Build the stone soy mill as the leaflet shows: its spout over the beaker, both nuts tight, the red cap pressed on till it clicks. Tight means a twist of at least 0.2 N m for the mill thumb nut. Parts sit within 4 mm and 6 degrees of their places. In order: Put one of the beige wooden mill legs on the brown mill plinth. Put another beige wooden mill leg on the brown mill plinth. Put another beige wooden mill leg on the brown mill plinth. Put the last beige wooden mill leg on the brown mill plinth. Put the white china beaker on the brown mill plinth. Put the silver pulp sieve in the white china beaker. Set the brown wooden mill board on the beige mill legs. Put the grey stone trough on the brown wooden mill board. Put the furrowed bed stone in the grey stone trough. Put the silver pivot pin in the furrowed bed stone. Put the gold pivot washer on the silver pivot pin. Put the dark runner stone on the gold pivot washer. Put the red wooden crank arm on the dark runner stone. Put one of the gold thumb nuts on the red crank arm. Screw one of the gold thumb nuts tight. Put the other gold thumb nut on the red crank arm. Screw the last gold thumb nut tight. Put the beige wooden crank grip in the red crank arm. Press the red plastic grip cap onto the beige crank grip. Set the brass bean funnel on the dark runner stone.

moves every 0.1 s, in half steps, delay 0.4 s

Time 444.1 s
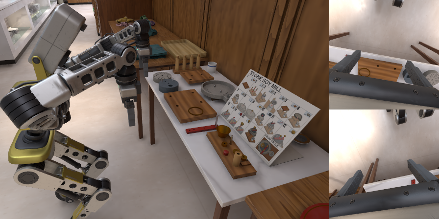C532 R466605409500600500473500596110e416566360 L471605509500600500473500596110e422582552

hold
R500496500 L500496500
R500484500e500482500 L500484500e500484500
R500466500e500466500 L500466500e501466502
R500454500e500456500 L500454500e500456500
R500448500e499454502 L500448500e499452496
R500450500e499456502 L500450500e499454496
R500458500e500460500 L500460500e500460500
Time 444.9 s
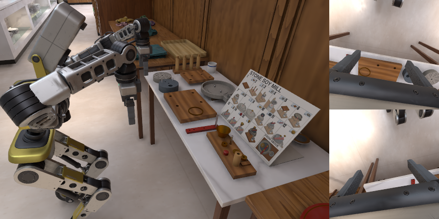C532 R466603409500600500473500596110e415564360 L471604509500600500473500596110e422581551

R500462500e500460500 L500462500e500460500
R500462500e500460500 L500462500e500460500
R500464500e500462500 L500462500e501462502
R500472500e501466496 L500472500e502468506
